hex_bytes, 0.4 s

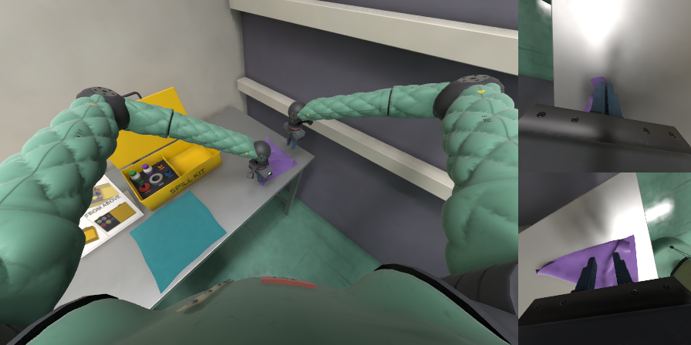R 174 661 697, -1 100 0, 55 0 -84, 30. L 5 724 508, 0 100 0, -72 0 69, 2. Base. Head -5 52. Camera 752, 0 79 61, 100 0 0

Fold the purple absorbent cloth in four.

8077F17F17F78145C8BA4800800800800800800F3A800800800800800
